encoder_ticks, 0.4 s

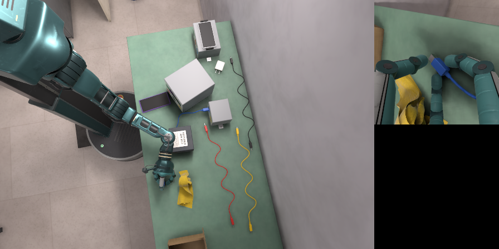R joints 12 10 73 -88 -68 -82, 486 -281 21, 11 -70 -70, -12 69 -71, 31, tips 0 -25 152, 20 12 152, -20 11 152. Torso joints 707. Base. Camera 586 -197 1253, -6 19 -98, 96 29 0
2181,2160,2875,1045,1270,1115,31,0,-25,152,20,12,152,-20,11,152,707,0,0,2048

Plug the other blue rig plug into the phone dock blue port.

2183,2168,2850,1042,1272,1130,19,0,-17,152,16,10,152,-16,9,152,706,0,0,2048
